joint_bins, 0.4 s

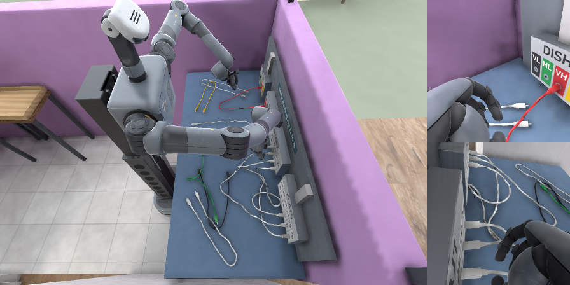R joints 88 27 -105 69 -93 82 9, 566 -72 88, 41 7 -91, -48 -83 -27, 10, tips 17 28 108, 26 64 109, 6 44 74, -13 40 66. L joints 52 99 -75 127 -136 72 -29, 446 374 137, 38 -13 -91, -12 -99 9, 6, tips 17 -31 108, 25 -62 109, 6 -44 75, -13 -41 67. Torso joints 761. Base. Camera 334 -569 984, -3 53 -85, 100 -1 -4

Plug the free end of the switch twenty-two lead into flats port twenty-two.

125 104 141 126 160 161 222 22 128 128 128 128 128 128 128 128 128 128 128 128 128 128 128 128 128 128 128 15 128 128 128 128 128 128 128 128 128 128 128 128 128 128 128 128
